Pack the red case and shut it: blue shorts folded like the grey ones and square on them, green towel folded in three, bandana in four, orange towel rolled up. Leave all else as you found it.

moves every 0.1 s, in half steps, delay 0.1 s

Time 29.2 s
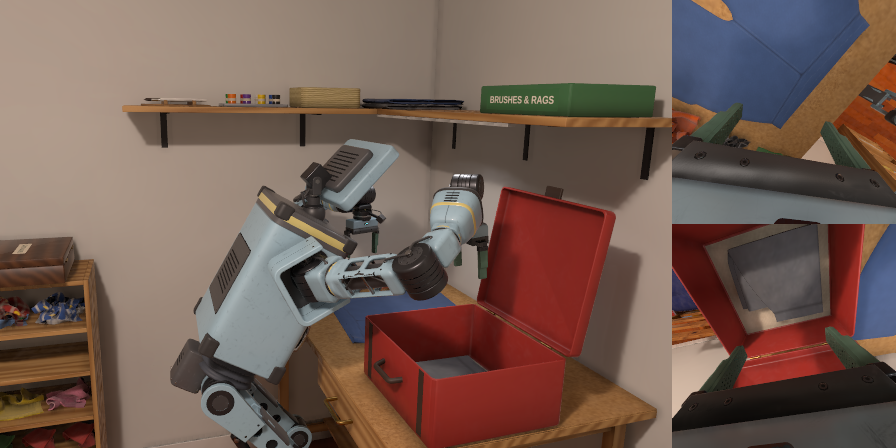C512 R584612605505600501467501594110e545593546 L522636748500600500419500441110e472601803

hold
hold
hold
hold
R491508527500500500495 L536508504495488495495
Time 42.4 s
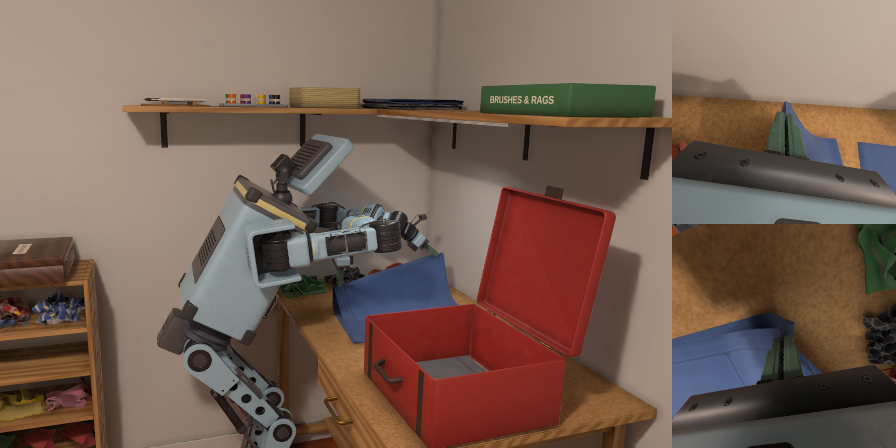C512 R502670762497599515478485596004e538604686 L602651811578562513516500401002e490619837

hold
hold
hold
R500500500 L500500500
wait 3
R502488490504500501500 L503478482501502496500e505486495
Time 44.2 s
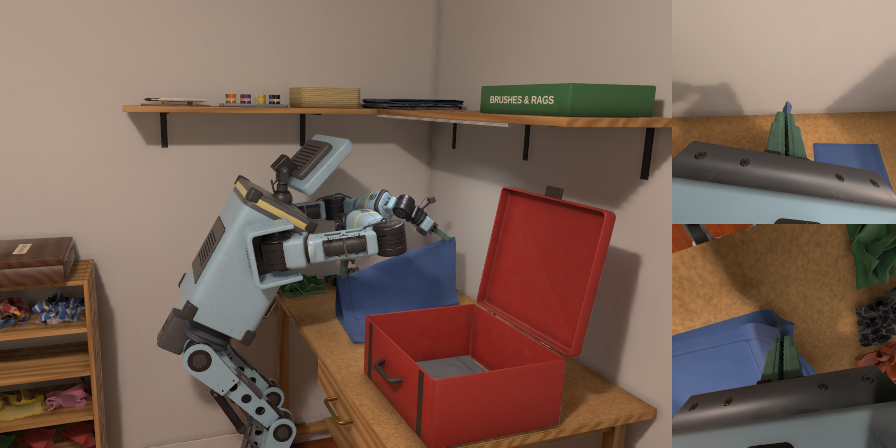C512 R506657746494597525477474594004e539600660 L608627782581558506507500400002e499607818

R509486459 L516476430500504500500
R509488459 L516482430
R507492461 L516484428500502498500
R509496461 L516488430e507486432
R508498463 L515492436500502498500
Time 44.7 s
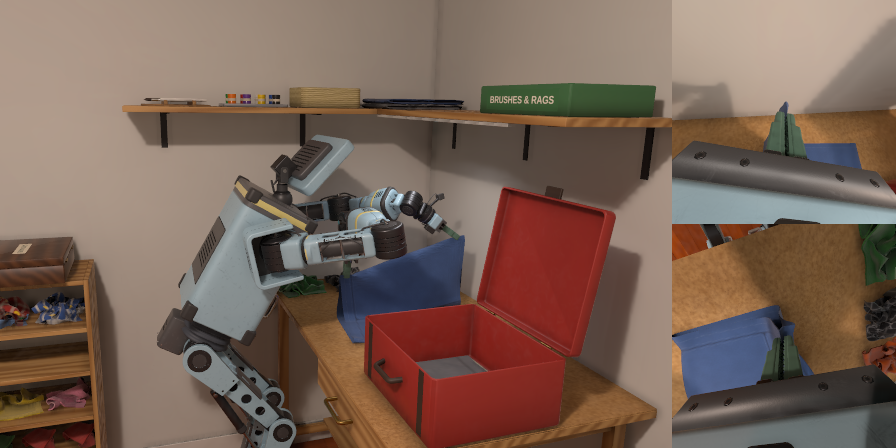C512 R509654735494597525477474594004e537599647 L613622763582557504505500400002e504603799

R506498466 L512498443500502500500
R505500472 L511500449
R503502484 L507500469
R501500494
hold
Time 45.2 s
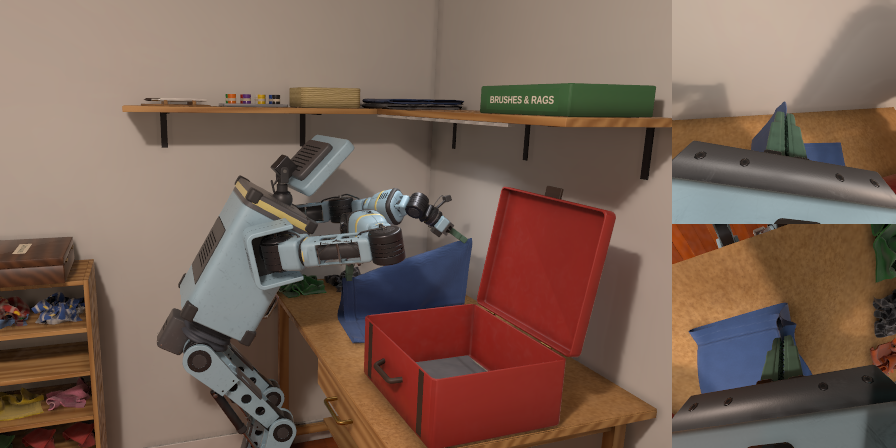C512 R510653728494597525478474594004e535600641 L616621750582557503504500400002e505603786

hold
hold
hold
hold
L502498500
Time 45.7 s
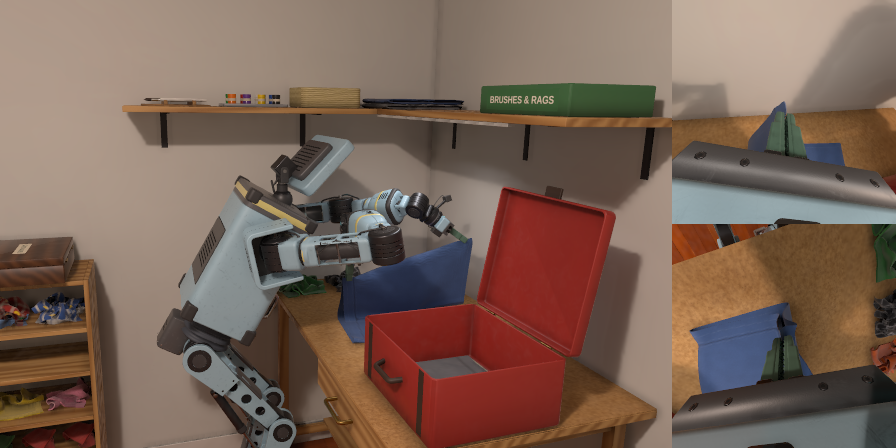C512 R510653728494597525478474594004e535600641 L615621750582557503504500400002e505603787

hold
L500498498
hold
hold
hold
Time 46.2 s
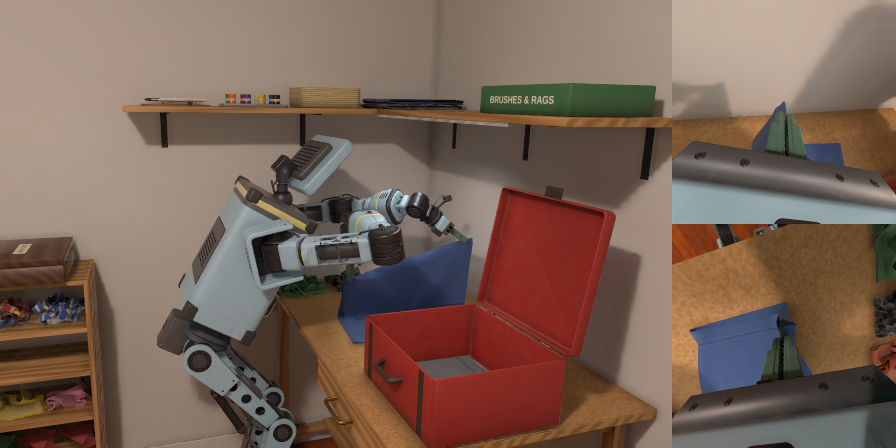C512 R510653728494597525478475594004e535600641 L616621750582557503504500400002e505603786

hold
R500500502 L500500502 B500499500
R499500504 L499500504 B500498500
R497500506 L499500506 B500497500
R497500508 L497500508 B500496500
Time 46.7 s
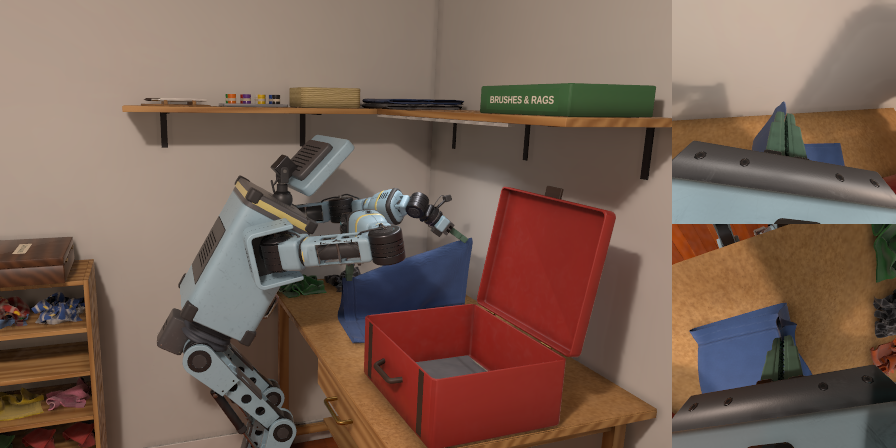C512 R510653728494597525478475594004e536600641 L616621750582557503504500400002e505603787

R497500508 L496500510 B501496500
R496500510 L498500512 B501495500
R496500513 L498500512 B500494500
R496500513 L496500513 B500493500
R494500513 L494498513 B501492500
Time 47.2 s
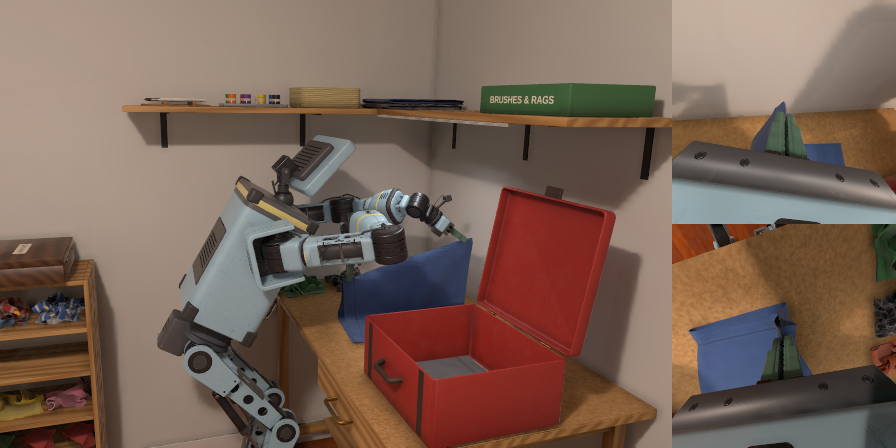C512 R510653729494597525478475594004e538600642 L616621751582557503504500400002e506603789

R493500517e505494517 L495500515 B501491500
R493500519e505490519 L495502519 B501490500
R493500519 L493500519 B501490500
R492500521 L492500521 B500489500
R492500523 L492500523 B500488500
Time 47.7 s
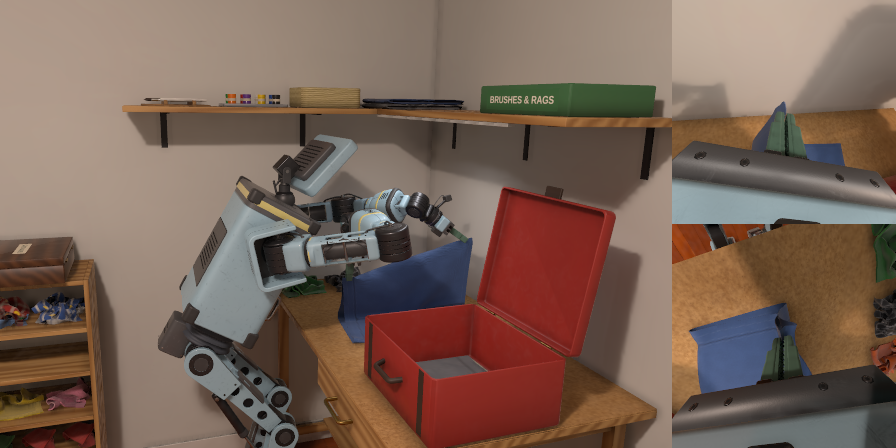C512 R510653729494597525477475594004e541598643 L616621751582557503504500400002e507603790

R490500523 L492500523 B501488500
R490500523 L492500523 B501487500
R491500527 L491500527 B501486500
R489500527 L491498527 B501486500
R489500527 L491498527 B501486500
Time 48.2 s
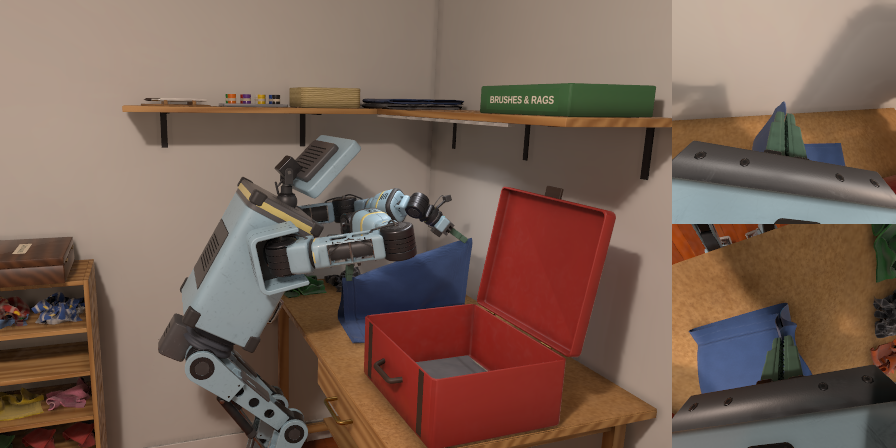C512 R510653729494597525478475594004e545598645 L615621751582557503504500400002e508604792

R489500529 L489500529e490494533 B501485500
R489500531 L489500531 B501484501
R489498531e498488536 L491498529 B502484501
R489500531 L491500529 B502484500
R489500531 L488500533 B501484500
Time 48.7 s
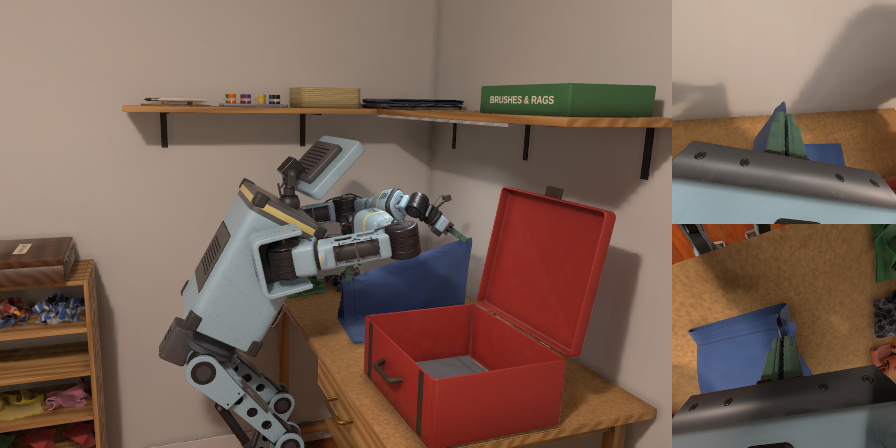C512 R510653729494597525477475594004e548596646 L616621751582557503504500400002e509603793

R489500531 L488502533 B501483500
R486500532 L489498531 B501483500
R488500533 L489500531 B501483500
R489500531 L488500533 B501483500
R486500532 L488500534 B501483500
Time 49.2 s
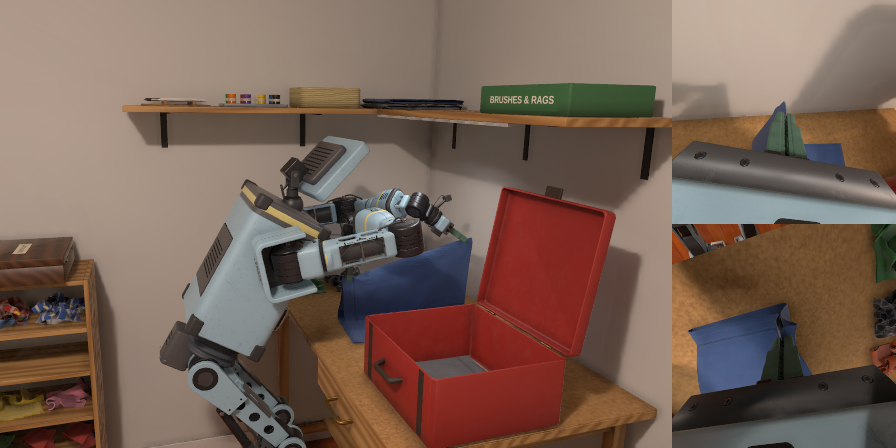C512 R510653729494597525477475594004e550596648 L615621751582557503504500400002e508604792

R486500532 L489500531 B501484500
R486500532 L491500531 B501483500
R489500531 L490498533 B502483500
R489500531 L489500531 B502483500
R489500531 L491500529e484494524 B501484500
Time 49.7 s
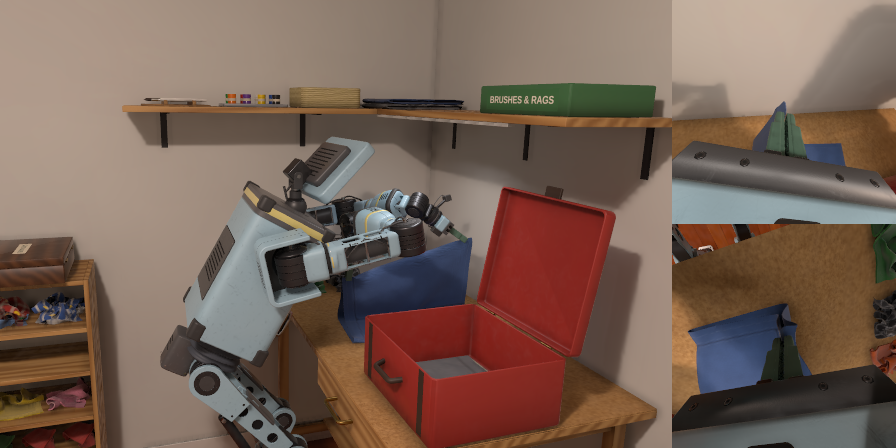C512 R510653729494597525477475594004e551596648 L615621751582557503504500400002e508605791

R489500531 L489500531 B501484500
R487500528 L489498531 B501485500
R489500529 L491504529 B501485500
R491498529 L491498527 B501485500
R489500527 L489498529 B501486500
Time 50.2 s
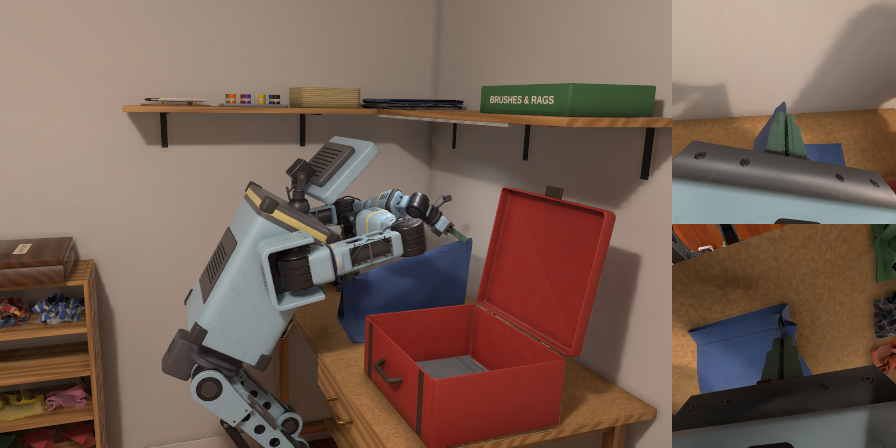C512 R510653729494597525477475594004e552596649 L615621751582557503504500400002e506605789

R490500525 L490498525 B501487500
R490500525 L492500525 B501487500
R490500523 L494500523 B501487500
R492500521 L492500521 B501488500
R492500521 L492498521 B501489500
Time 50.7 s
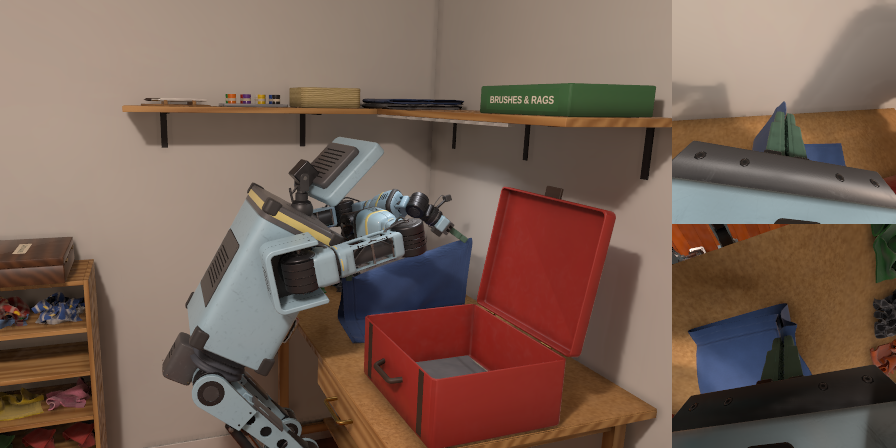C512 R510653729494597525477475594004e551596648 L616621751582557503504500400002e505606787

R492500521 L492500521 B501490500
R491500519 L495500519 B500491501
R493498515 L495500515 B500491501
R494498513 L493498515 B501492500
R496500513 L496500513 B501493500
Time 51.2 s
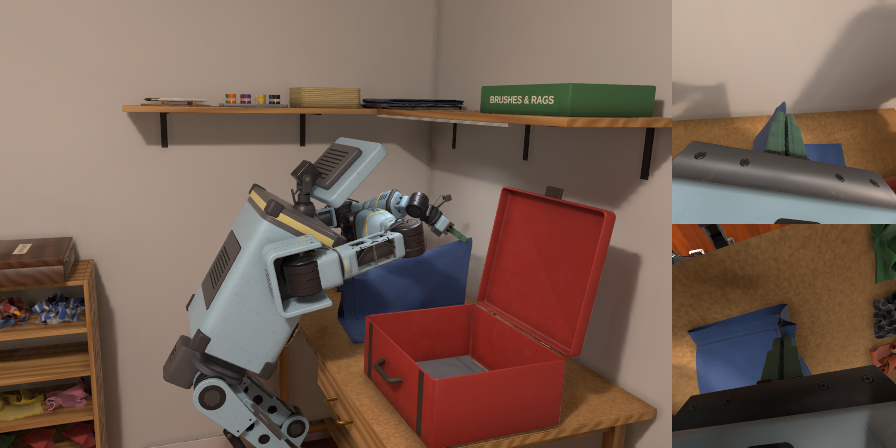C512 R510653729494597525477475594004e551597648 L615621751582557503504500400002e504607785

R496502513 L498502514 B500493500
R494500511 L496500511 B500494500
R495498507 L495498507 B500496500
R497500506 L499500506 B501497500
R499500506 L499502506 B501497500
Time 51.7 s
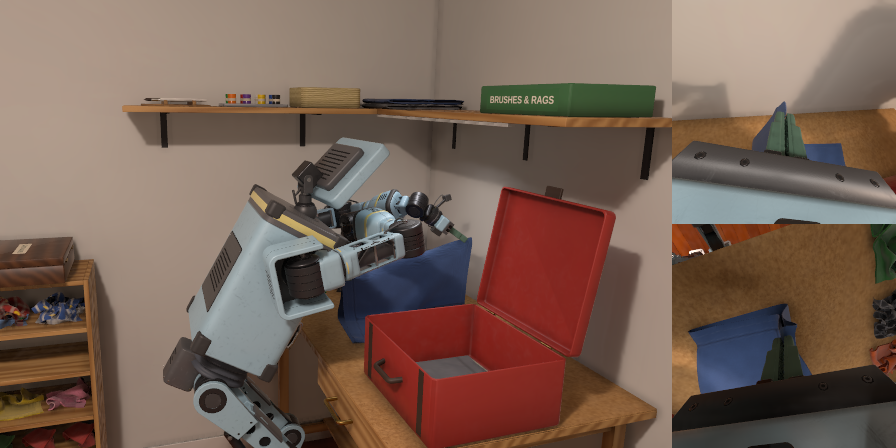C512 R510653729494597525477475594004e550597648 L615621751582557503504500400002e504607784

R499500504 L499500504
L500498500
hold
hold
hold
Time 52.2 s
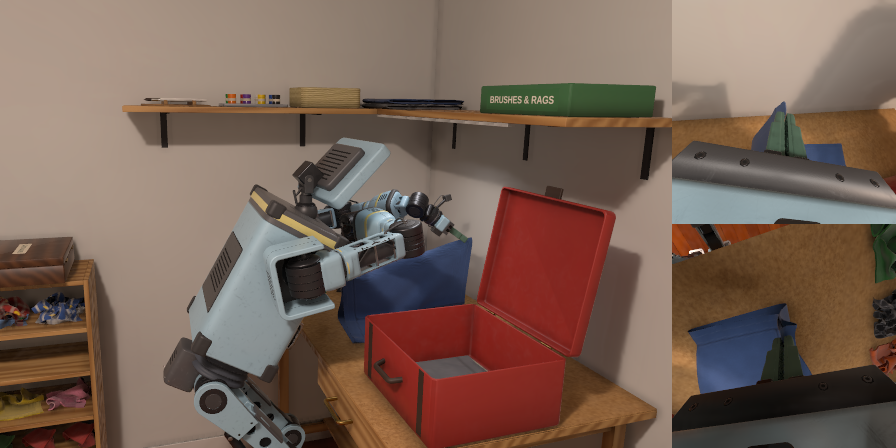C512 R510653729494597525477475594004e550597648 L615621752582557503504500400002e504607784

hold
hold
hold
L500500500
hold
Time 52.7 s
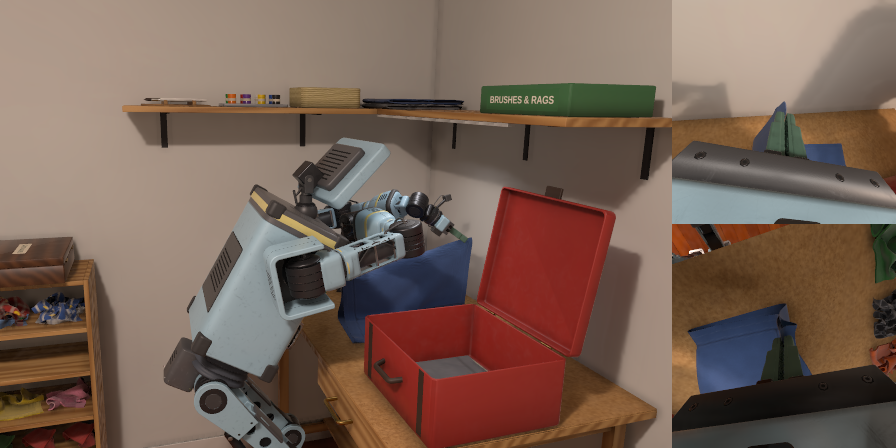C512 R510653729494597525477475594004e550597648 L615621752582557503504500400002e504607784

hold
hold
hold
hold
hold
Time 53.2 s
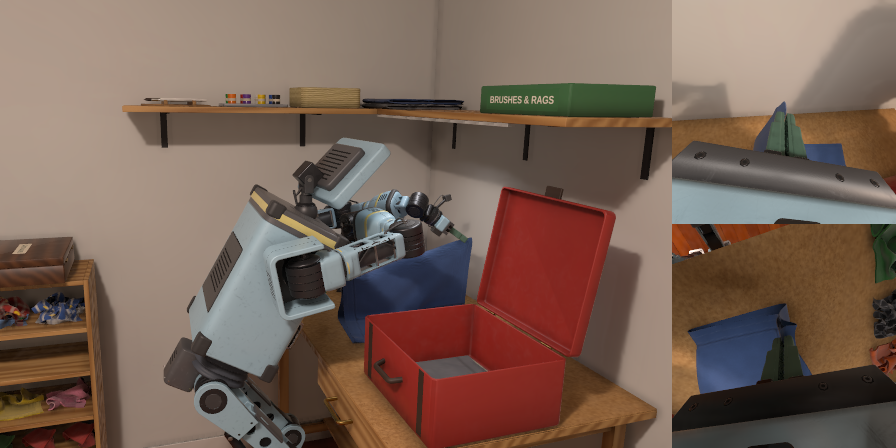C512 R510653729494597525477475594004e550597648 L615621752582557503504500400002e504607784

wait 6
R505500485 L507502473500502500500
R507500469 L511506445
R509502459502502500500 L516510430500502500500
R509506457 L516514428500504500500
R509510459 L516518428e528500464
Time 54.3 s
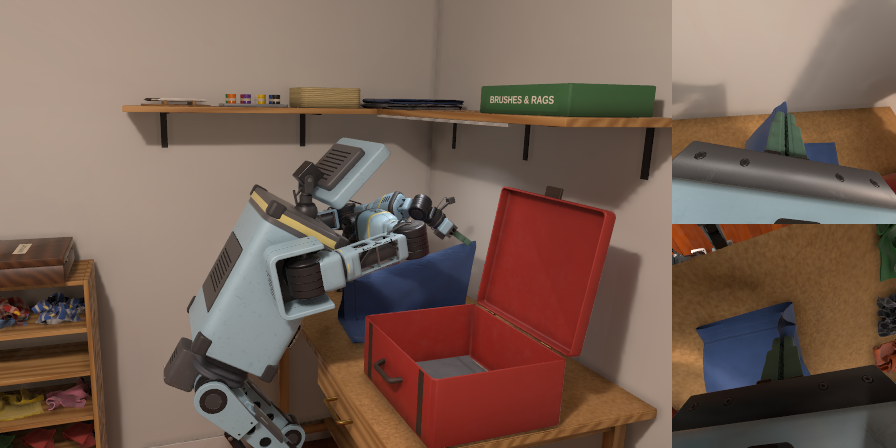C512 R512654722494596526478474594004e554597641 L618623740582558502502500400002e510608777

R509512461 L516522428500502498500
R509514461 L516524430500502498500
R511516459 L514530429
R509520461 L515536434500502500500
R508522463 L515540436500504500500
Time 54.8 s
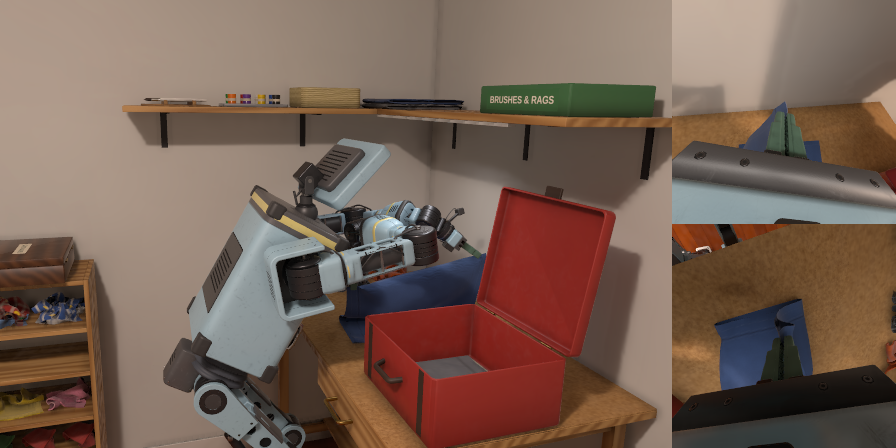C512 R514658711494596526478474594004e559599631 L622630720582557501501500400002e518611765

R508524465e511504469 L513542437500504502500e524514453
R508526465 L512546439e520516455
R508528467 L514550443499502504500e520518453
R507532469 L511558447499502506500
R507532471 L511558449501502506500
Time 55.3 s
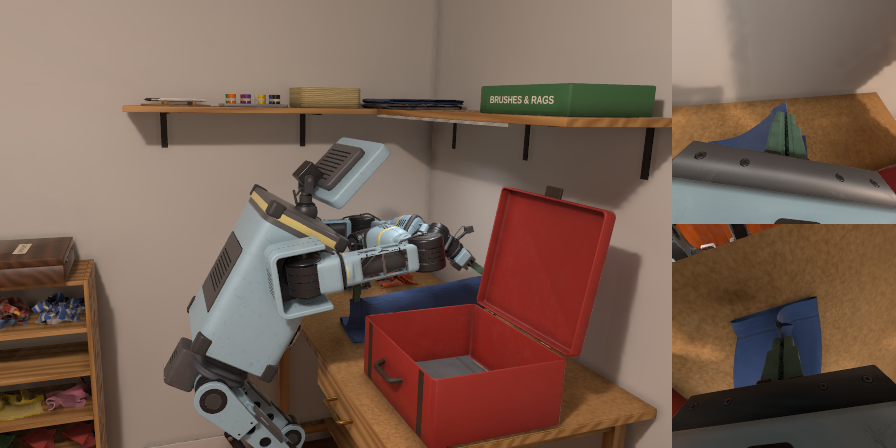C512 R517665701494596526478474594003e562602623 L626643704580560499498500400002e524616753

R507534473 L510560453501504506500
R504536474 L509564457
R504538474498500500500 L509566461499502504500
R505536481 L506564465499502506500e508524455
R505536483 L505560470501502506500e505518458
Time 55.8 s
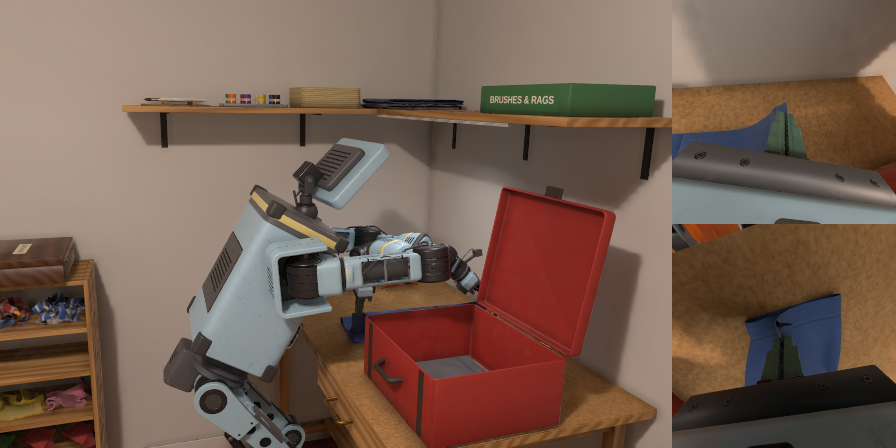C512 R518675694494597525478474594003e564608617 L629661692577564497496500400002e527624740

R502534486 L504556476501502504500
R502530488 L503552482499502504500
R501516494 L502530490
L500510498
R500500500
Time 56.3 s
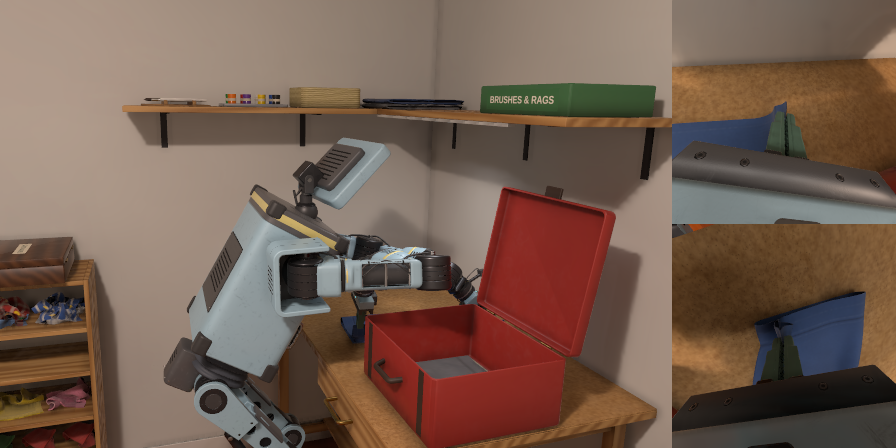C512 R519682691494597525478474594004e564612615 L630673687574567496495500400002e527629733

hold
hold
hold
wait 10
R500510498 L503518492502500502500
R501518494 L505536485501502504500
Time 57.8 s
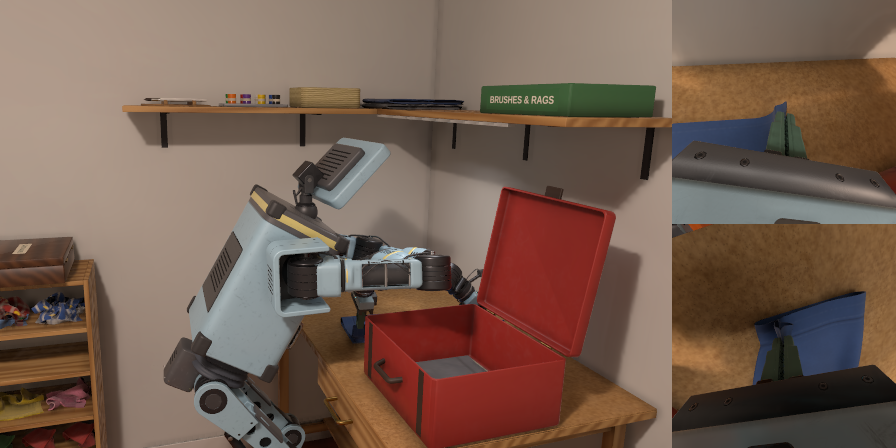C512 R519682691494597525478474594004e564612615 L630673687574567496495500400002e527629732

R502522490 L504542478499502504500
R502522490 L505542481499502504500
R501522492 L505542481501502504500
R501520494 L505538483
R501512496 L502524490500500502500
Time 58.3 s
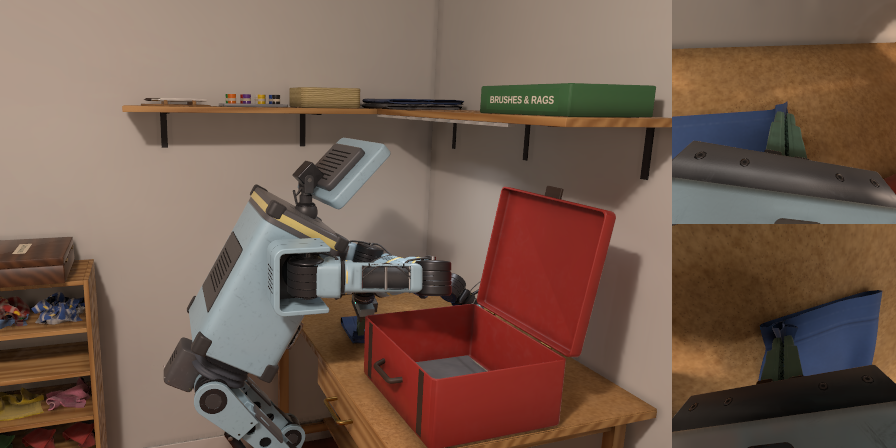C512 R519688689494597525478474594004e564616613 L632685682571570495493500400002e526634720

R500504498
hold
hold
R500500498500500500506 L502500498500500500510
R500498498500500500513 L502500498500500500514
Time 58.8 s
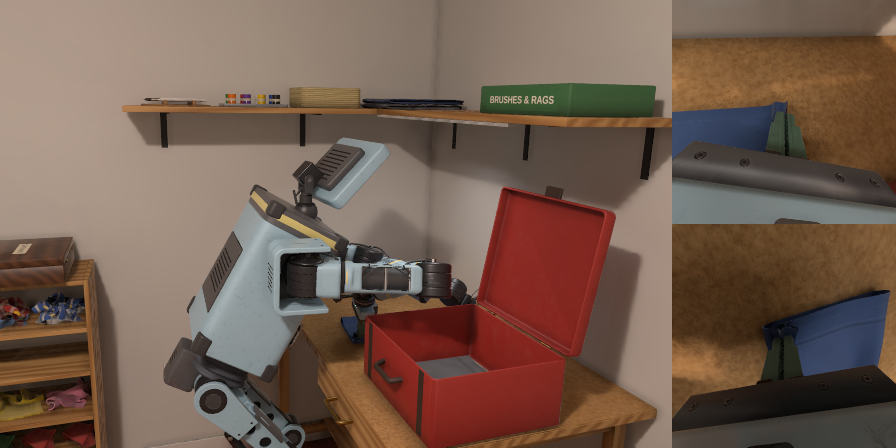C512 R519689689494597525478474594006e564617613 L632687681571571495494500400002e526634719

R500498498
R501498496500500500508 L500498498500500500508
hold
R501496496500500500503 L500496498500500500503
R501480496 L500480500
